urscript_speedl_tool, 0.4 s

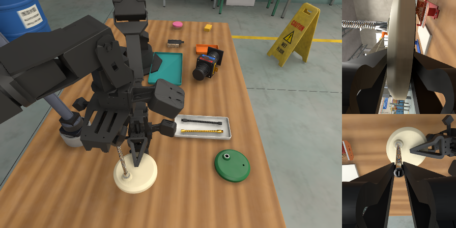R -97 322 219, -4 100 -3, 8 3 100, 9. L -80 479 251, 9 -6 -99, -1 100 -6, 17. Camera 585, 1 75 67, 100 -1 0

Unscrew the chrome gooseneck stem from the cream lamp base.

speedl(in_tool([0.003, 0.002, 0.000, 0.00, 0.00, -2.24]), a=5) # right
rq_move(236) # right
speedl(in_tool([0.000, 0.000, 0.000, 0.00, 0.00, 0.00]), a=5) # left
rq_move(208) # left
